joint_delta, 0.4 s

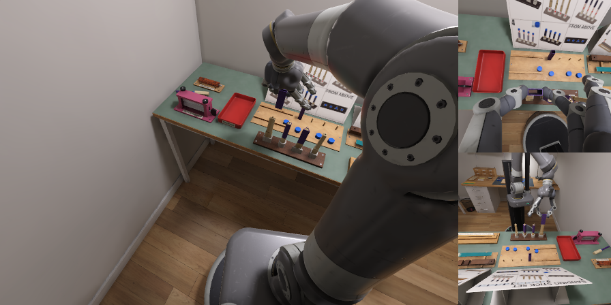R joints -18 4 -5 109 -38 51 122, 622 51 267, 47 -19 -86, -32 -95 4, 23, tips 0 -24 175, 30 99 175, 0 23 177, -30 102 174. Torso joints 712. Base. Camera 11 167 714, 57 8 -82, 13 -99 0

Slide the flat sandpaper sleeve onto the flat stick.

R492505506513493488528485t500506498i500500500m500490497r500506495 B500500500
